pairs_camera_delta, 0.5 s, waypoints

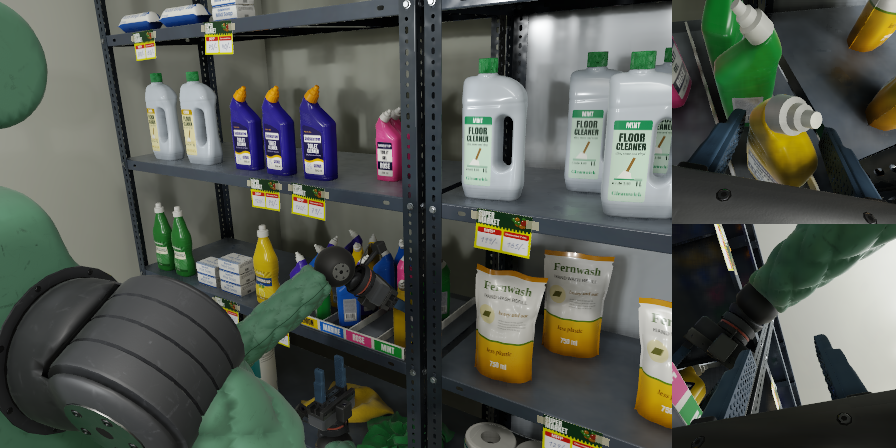R -14 311 1195, -5 -96 -29, -63 26 -73, 55. L 164 185 1256, 80 46 39, 30 26 -92, 69. Base. Camera 642, -6 -96 -29

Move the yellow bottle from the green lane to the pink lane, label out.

R: position x=+0 y=+0 z=+0 rotation rx=+0.0 ry=+0.5 rz=+0.2 | L: position x=-1 y=-1 z=+0 rotation rx=+0.3 ry=+0.1 rz=-0.3 grip=-22 | base forward=+0 left=+0 turn_left=+0.0
